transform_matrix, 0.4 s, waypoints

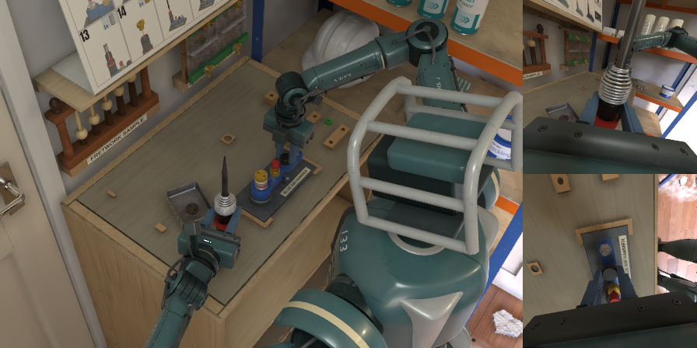R 435 -244 973, -1 0 -100, -100 -4 1, 26. L 387 44 1088, 32 -94 -9, -95 -32 0, 35. Base. Camera -99 639 2101, 37 -54 -76, -80 -60 4
right matrix: 0.041 -0.999 -0.011 0.435 -0.999 -0.041 -0.003 -0.244 0.002 0.011 -1.000 0.973; gripper: 0.026
left matrix: 0.029 -0.946 0.322 0.387 -0.087 -0.323 -0.942 0.044 0.996 0.000 -0.091 1.088; gripper: 0.035
base: 0.000 0.000 0.000

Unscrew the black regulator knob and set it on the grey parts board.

right matrix: 0.833 -0.553 -0.012 0.434 -0.553 -0.833 0.001 -0.242 -0.011 0.006 -1.000 0.973; gripper: 0.018
left matrix: 0.027 -0.946 0.322 0.386 -0.084 -0.323 -0.943 0.044 0.996 -0.001 -0.088 1.091; gripper: 0.026
